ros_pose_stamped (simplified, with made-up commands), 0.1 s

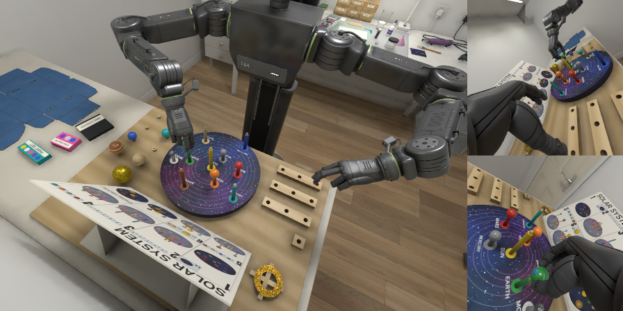R 497 -76 972, 1 0 -100, 64 77 0, 23, tips 13 21 105, 18 56 106, 4 56 106, -8 34 55, -18 33 50. L 456 337 1010, 14 -29 -95, -42 85 -33, 74, tips 13 4 104, 20 -82 105, 5 -83 105, -9 -34 56, -18 -33 49. Base. Camera 847 221 1488, -57 -23 -79, -45 89 6
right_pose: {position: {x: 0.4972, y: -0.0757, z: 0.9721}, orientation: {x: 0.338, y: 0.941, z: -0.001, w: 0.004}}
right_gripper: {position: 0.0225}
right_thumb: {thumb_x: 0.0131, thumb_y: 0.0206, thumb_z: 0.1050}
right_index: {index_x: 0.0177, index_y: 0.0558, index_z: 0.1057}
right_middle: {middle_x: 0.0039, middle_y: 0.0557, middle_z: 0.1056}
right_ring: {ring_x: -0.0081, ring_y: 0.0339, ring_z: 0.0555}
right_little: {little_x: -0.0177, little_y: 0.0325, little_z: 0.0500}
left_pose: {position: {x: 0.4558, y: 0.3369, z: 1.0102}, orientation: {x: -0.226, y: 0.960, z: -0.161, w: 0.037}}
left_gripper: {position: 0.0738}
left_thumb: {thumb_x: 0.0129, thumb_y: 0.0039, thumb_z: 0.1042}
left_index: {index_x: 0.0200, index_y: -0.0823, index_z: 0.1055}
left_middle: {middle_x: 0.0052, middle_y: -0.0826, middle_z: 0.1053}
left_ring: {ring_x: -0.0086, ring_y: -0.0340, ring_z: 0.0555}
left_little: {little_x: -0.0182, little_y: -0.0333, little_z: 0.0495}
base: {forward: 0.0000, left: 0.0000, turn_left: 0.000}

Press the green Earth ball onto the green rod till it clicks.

right_pose: {position: {x: 0.4963, y: -0.0759, z: 0.9670}, orientation: {x: 0.338, y: 0.941, z: -0.001, w: 0.004}}
right_gripper: {position: 0.0073}
right_thumb: {thumb_x: 0.0132, thumb_y: 0.0289, thumb_z: 0.1034}
right_index: {index_x: 0.0175, index_y: 0.0525, index_z: 0.1050}
right_middle: {middle_x: 0.0036, middle_y: 0.0508, middle_z: 0.1039}
right_ring: {ring_x: -0.0082, ring_y: 0.0340, ring_z: 0.0550}
right_little: {little_x: -0.0173, little_y: 0.0325, little_z: 0.0494}
left_pose: {position: {x: 0.4557, y: 0.3369, z: 1.0103}, orientation: {x: -0.226, y: 0.960, z: -0.161, w: 0.037}}
left_gripper: {position: 0.0740}
left_thumb: {thumb_x: 0.0129, thumb_y: 0.0040, thumb_z: 0.1042}
left_index: {index_x: 0.0205, index_y: -0.0825, index_z: 0.1056}
left_middle: {middle_x: 0.0051, middle_y: -0.0835, middle_z: 0.1052}
left_ring: {ring_x: -0.0087, ring_y: -0.0341, ring_z: 0.0547}
left_little: {little_x: -0.0180, little_y: -0.0333, little_z: 0.0495}
base: {forward: 0.0002, left: 0.0000, turn_left: -0.001}
